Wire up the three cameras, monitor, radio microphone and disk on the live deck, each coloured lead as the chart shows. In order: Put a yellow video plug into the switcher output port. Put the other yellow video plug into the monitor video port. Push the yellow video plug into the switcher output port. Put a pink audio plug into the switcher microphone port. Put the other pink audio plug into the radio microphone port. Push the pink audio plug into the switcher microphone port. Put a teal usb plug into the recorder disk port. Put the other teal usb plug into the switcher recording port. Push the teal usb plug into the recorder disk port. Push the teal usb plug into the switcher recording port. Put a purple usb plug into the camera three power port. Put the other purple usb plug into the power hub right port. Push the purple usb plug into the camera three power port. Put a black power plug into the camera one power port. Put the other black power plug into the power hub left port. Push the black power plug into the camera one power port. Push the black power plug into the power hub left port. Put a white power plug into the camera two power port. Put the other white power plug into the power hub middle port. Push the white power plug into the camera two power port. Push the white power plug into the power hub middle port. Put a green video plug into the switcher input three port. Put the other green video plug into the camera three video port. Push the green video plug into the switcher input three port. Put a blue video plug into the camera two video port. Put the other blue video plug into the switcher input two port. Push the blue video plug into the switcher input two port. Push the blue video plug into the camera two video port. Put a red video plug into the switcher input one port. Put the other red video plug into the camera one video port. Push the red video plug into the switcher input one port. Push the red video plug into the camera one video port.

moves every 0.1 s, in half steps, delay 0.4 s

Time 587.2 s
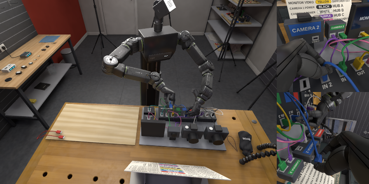C543 R546681415504563422600495501007t513525605i513552605m506537553r491536547l482535542e451628454 L576711419436576506509500600000t517469605i516462604m506462553r492464547l482465543e632677510

L504482502t496490497i500502499m500500502r500500501l500500501
L504480502t496500498i499492501m500500505r500501503l501502504
Lt497506499i498485501m500501509r500502507
Lt497507499i498486501m500501507l501502505
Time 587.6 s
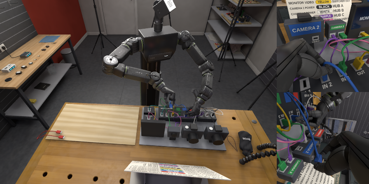C543 R546681415504563422600495501007t513525605i513552605m506537553r491536547l482535542e451628454 L576711419436576506509500600000t517469605i516462604m506462553r492464547l482465543e632677510

Lt497507500
Lt499503500r500500502l500500502
Ll500500501
Ll500500501
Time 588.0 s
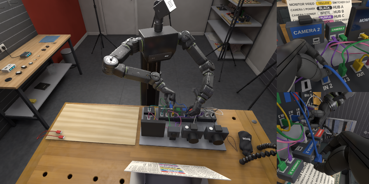C543 R546681415504563422600495501007t513525605i513552605m506537553r491536547l482535542e451628454 L576708419436576506509500600002t514472604i514452605m506463560r492466552l482467547e633676510

Lt500499500
hold
hold
hold
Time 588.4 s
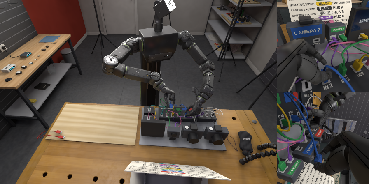C543 R546681415504563422600495501007t513525605i513552605m506537553r491536547l482535542e451628454 L576708419436576506509500600009t512476604i513446605m506464562r492466555l482467550e633676510

hold
hold
hold
hold
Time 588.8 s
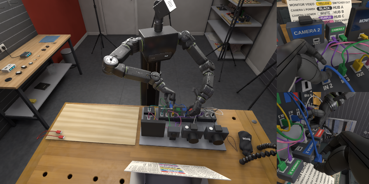C543 R546681415504563422600495501007t513525605i513552605m506537553r491536547l482535542e451628454 L576708419436576506509500600009t512475604i513446605m506464562r492466555l482467550e633676510

hold
L510482502
L524462500
L542434498
R502500502 L552412496
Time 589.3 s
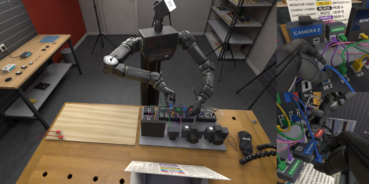C543 R546681415504563422600495501007t513525605i513552605m506537553r491536547l482535542e451628454 L576708419436576506509500600009t512475604i513446605m506464562r492466555l482467550e633676510

R510504496 L556392490500498500500
R522510488502502502500 L552386478504496500500
R540518478502504504500i503483494 L538402446510484502500e498444450
R556526468504508504500 L521430412518472506500e469446424
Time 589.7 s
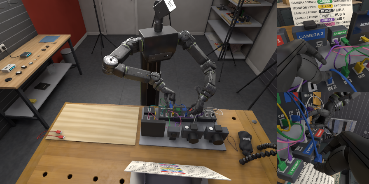C543 R546681415504563422600495501007t513525605i513552605m506537553r491536547l482535542e451628454 L581700418436576506509500600008t512475604i513446605m506464562r492466555l482467550e636673510

R574536461504510504500 L505456386522462506500
R584544453504510504500 L495472376524458506500
R590552451504510504500 L491480386520460506500
R586560453504510504500e616536483 L491486406518466504500
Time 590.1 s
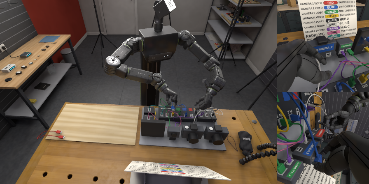C543 R551683412501563423600497499007t513525604i514552606m506537553r491536547l482535542e457629451 L588685412435576505503496600008t512475604i513446605m506464562r492466555l482467550e637664505

R570574463e602544491 L492490440510476502500
R548586474e578554499
R526588484e552564504
R514580490500500500500e534562508
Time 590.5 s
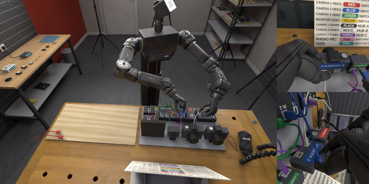C543 R563690405496565424600499494007t513526604i514553606m506537553r491536547l482535542e470632448 L588681395431573501485484598008t512475604i513446605m506464562r492466555l482467550e629658493

R504566492
R500550496
R498530498i502479492
R498516500
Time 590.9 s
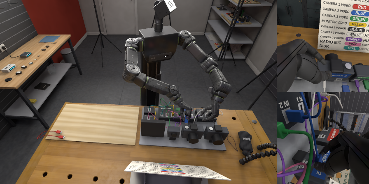C543 R571703400493566425600500491007t513526604i514553606m506537553r491536547l482535542e483639447 L588680389431572498477481596008t512475604i513446605m506464562r492466555l482467550e622654487

hold
hold
hold
hold
